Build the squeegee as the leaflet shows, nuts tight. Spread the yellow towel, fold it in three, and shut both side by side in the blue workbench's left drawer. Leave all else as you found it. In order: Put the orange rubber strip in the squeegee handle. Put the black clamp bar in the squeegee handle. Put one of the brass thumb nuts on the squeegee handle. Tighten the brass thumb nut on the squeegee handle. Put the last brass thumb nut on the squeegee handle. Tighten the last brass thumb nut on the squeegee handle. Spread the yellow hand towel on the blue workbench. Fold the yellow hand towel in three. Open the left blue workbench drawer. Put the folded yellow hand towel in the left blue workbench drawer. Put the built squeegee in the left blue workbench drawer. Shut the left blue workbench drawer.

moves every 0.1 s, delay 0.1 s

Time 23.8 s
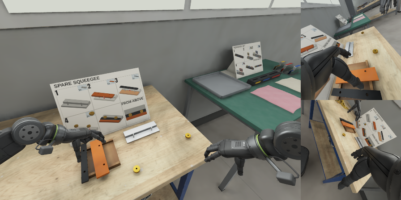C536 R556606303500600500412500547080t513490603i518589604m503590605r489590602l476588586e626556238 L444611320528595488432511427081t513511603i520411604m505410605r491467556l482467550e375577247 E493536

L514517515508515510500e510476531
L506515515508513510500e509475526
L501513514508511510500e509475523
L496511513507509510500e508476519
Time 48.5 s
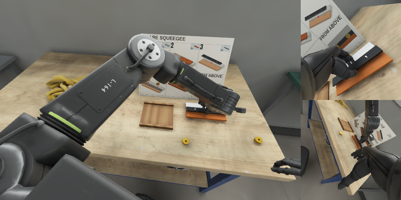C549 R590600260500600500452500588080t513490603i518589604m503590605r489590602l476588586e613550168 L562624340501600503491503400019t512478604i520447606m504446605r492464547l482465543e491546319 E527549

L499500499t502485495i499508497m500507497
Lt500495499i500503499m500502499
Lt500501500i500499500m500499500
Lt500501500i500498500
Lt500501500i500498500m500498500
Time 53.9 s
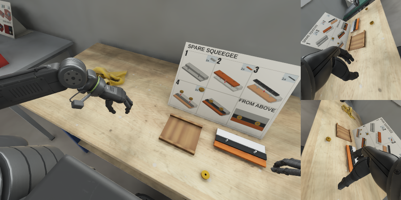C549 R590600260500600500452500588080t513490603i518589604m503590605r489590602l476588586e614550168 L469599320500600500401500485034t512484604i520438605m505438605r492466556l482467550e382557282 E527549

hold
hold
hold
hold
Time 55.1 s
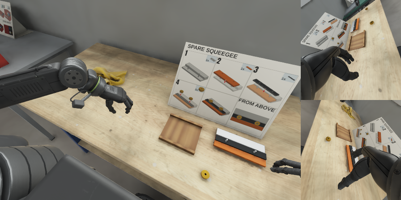C549 R590601261500600500452500588080t513490603i520589604m505590605r491534562l482531563e614550168 L469600320500600500401500485034t512484604i520438605m505438605r492466556l482467550e382557282 E527549

R499500499500499500500t500501500i500496501m500498500r500500498l500501496
R492505501502490502500t500507501i500490501m500493500
R483512504504479504500t500511501i500486501m500488500
R472519508505468506500t500515501i500488500m500488500
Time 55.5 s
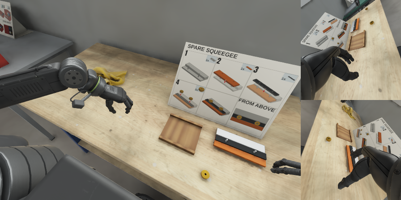C549 R590601261500600500450500587080t513491604i520585605m505587605r491534556l482533551e614550169 L469600320500600500401500485034t512484604i520438605m505438605r492466556l482467550e382557282 E527549

R464523511505461505500t500513500i500489500m500488500
R456524513505457504500t500512500i500496500m500488500
R450524515504456502500t500506500i500495500m500495500
R446524516503455500500t500505500i500496500m500495500
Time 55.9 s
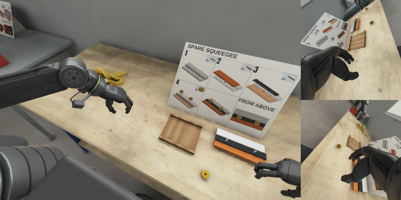C549 R579608264493600504420492560051t513507604i520570606m505572605r491534555l482533550e619553180 L469600320500600500401500485034t512484604i520438605m505438605r492466556l482467550e382557282 E527549

R445522516502455498500t500506500i500497500m500499500e511518580
R446520515501455497500t499500500e503518586
R448517514500456495500t500504500i500497500m500497500e495516588
R452514512500458494500t500499500i500499500m500498500e488511585
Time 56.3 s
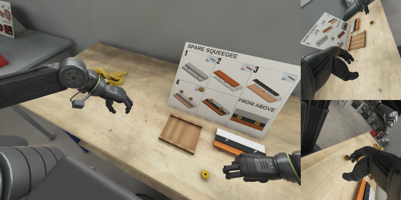C549 R562616269493600502401492513042t513513605i520567605m505568605r491534555l482533550e624559205 L469600320500600500401500485034t512484604i520438605m505438605r492466556l482467550e382557282 E527549

R457511509500462493500t500499500e483510576
R470506506500473495500e485505554
R483503502500485497500
hold
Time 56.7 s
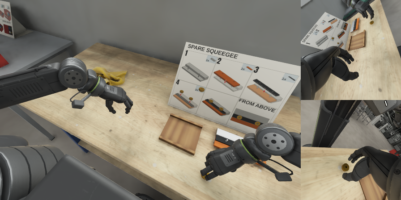C549 R548620273499600500405499469041t512513605i520566606m505566605r491534555l482533550e619562230 L469600320500600500401500485034t512484604i520438605m505438605r492466556l482467550e382557281 E527549

hold
hold
hold
hold
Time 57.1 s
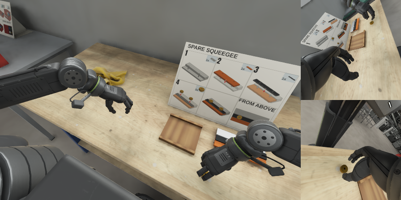C549 R546620273500600500406500465041t512512605i520566606m505566605r491534555l482533550e618562233 L469600320500600500401500485034t512484604i520438605m505438605r492466556l482467550e382557282 E527549

R500499499 E499500
E486498
E460495
E425491
E395487
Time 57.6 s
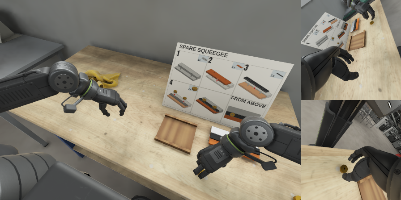C548 R542620277500600500410500456041t512512605i520566606m505566605r491534555l482533550e617562244 L461600317500600500403500476034t512484604i520438605m505438605r492466556l482467550e377558271 E521548

E376485
E374485
E390487
E420490
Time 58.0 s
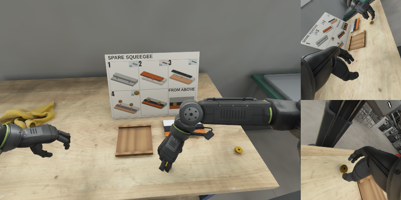C545 R515622290500600500437500422041t512512605i520566606m505566605r491534555l482533550e598564292 L425601291500600500423500436034t512484604i520438605m505438605r492466556l482467550e369559214 E496545

hold
hold
hold
hold
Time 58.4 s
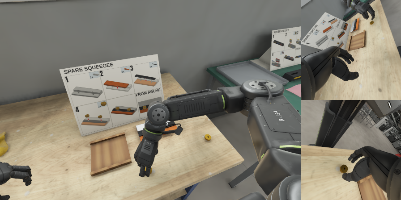C543 R497623292500600500461500408041t512512605i520566606m505566605r491534555l482533550e575565317 L410602269500600500443500418034t512484604i520438605m505438605r492466556l482467550e377560179 E480543

hold
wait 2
R499506498
R498513496
R498517495
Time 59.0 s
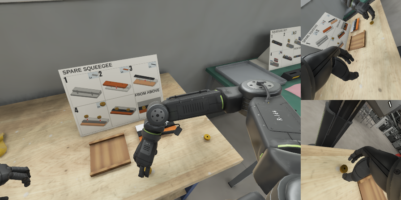C543 R496624292500600500461500408041t512512605i520566606m505566605r491534555l482533550e575565317 L409602268500600500443500418034t512484604i520438605m505438605r492466556l482467550e377560178 E480543

R499517496
R500516498
R500515498
R501511499
